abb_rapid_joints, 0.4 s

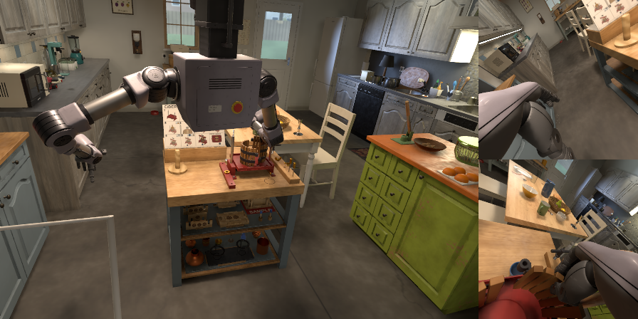R joints 12 26 78 -3 -66 52, 511 -546 944, 0 0 -100, 62 -79 0, 3, tips 15 37 124, 21 56 125, 5 54 125, -11 50 121, -29 51 110. L joints -48 67 111 12 -24 56, 331 483 951, 0 0 -100, -100 0 0, 96, tips 15 12 123, 26 -105 124, 5 -106 125, -16 -106 122, -40 -102 103. Torso joints 604. Base. Camera -1023 405 1653, 80 -41 -43, -43 -90 7
T_ROB_R: MoveAbsJ [12.1,26.4,77.6,-2.7,-66.4,52.4], vmax, fine, tool0;
T_ROB_R: g_MoveTo 2.9;
T_ROB_R: Set_thumb [14.6,37.0,123.7];
T_ROB_R: Set_index [21.2,56.2,125.1];
T_ROB_R: Set_middle [5.0,53.8,125.2];
T_ROB_R: Set_ring [-11.0,49.6,121.3];
T_ROB_R: Set_little [-28.9,51.2,109.5];
T_ROB_L: MoveAbsJ [-48.0,67.2,111.3,11.6,-23.6,56.4], vmax, fine, tool0;
T_ROB_L: g_MoveTo 96.0;
T_ROB_L: Set_thumb [15.0,12.0,123.1];
T_ROB_L: Set_index [25.9,-105.4,124.4];
T_ROB_L: Set_middle [5.0,-106.2,125.3];
T_ROB_L: Set_ring [-16.1,-106.3,121.7];
T_ROB_L: Set_little [-39.7,-102.0,103.2];
Set_torso [604.0];
Set_base [0.0,0.0,0.0];

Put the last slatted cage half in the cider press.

T_ROB_R: MoveAbsJ [15.3,24.2,74.1,-4.0,-69.1,49.0], vmax, fine, tool0;
T_ROB_R: g_MoveTo 0.0;
T_ROB_R: Set_thumb [21.8,83.7,93.5];
T_ROB_R: Set_index [18.3,25.4,106.7];
T_ROB_R: Set_middle [5.0,40.6,118.0];
T_ROB_R: Set_ring [-10.2,42.9,118.1];
T_ROB_R: Set_little [-29.3,52.0,109.6];
T_ROB_L: MoveAbsJ [-47.9,67.0,111.3,11.8,-23.7,56.1], vmax, fine, tool0;
Set_base [-0.1,0.1,0.0];
